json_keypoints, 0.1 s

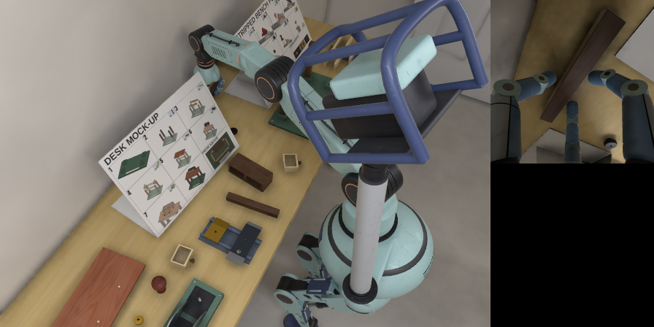R 621 -234 24, 0 0 -100, -100 -1 0, 48, tips 0 -32 147, 28 16 147, -27 16 146. Base. Camera -40 721 1167, 28 -52 -80, -88 -48 1
{"arm": {"points": [621.9, -234.0, 144.4, 655.3, -233.7, 24.3, 587.6, -234.2, 24.5], "thumb": [0.0, -32.2, 146.6], "index": [27.9, 15.8, 146.5], "middle": [-27.0, 15.9, 146.1]}, "base": [0.0, 0.0, 0.000]}

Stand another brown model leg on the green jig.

{"arm": {"points": [621.8, -233.9, 140.4, 655.0, -233.7, 20.3, 587.9, -234.2, 20.5], "thumb": [0.0, -32.0, 146.6], "index": [28.0, 15.5, 146.9], "middle": [-27.1, 15.9, 146.0]}, "base": [0.0, 0.2, 0.000]}
